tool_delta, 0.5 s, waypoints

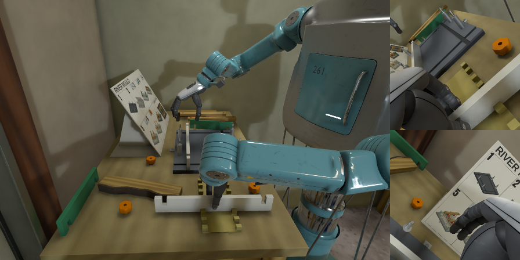R -24 288 748, -1 100 -1, -100 -1 -4, 57, tips 15 11 124, 22 82 126, 4 83 126. L 57 393 426, 0 100 0, 5 0 -100, 9, tips 15 -34 125, 21 -58 126, 4 -58 126. Base. Camera 431, 1 41 91, 100 -2 0

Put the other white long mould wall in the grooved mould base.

R500500500500500500501t500500500i500500500m500500500 L500500491500500500491t502478493i499512496m500504497 B500500500
